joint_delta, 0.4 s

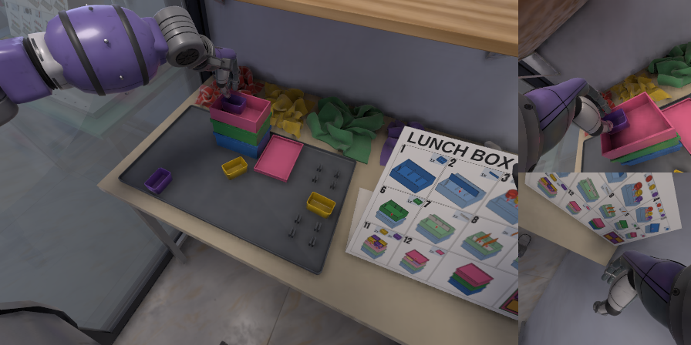R joints -13 147 23 132 114 -78 71, 261 -272 281, -79 -26 -55, 60 -48 -64, 46, tips 15 16 124, 21 78 125, 4 78 125, -12 79 122. L joints 88 62 -75 96 47 -52 50, 596 318 187, 13 0 -99, -99 -8 -13, 14, tips 15 -32 124, 24 -62 126, 7 -61 125, -10 -40 66. Torso joints 469. Base. Head 24 54. Camera 135 30 567, 54 24 -81, 41 -91 0

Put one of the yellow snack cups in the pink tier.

R503499500500501499499499t500500501i500500500m500500500r500500500 L514490475593462440575504t500502501i500498500m500497501r500500499 B500500500 E500500
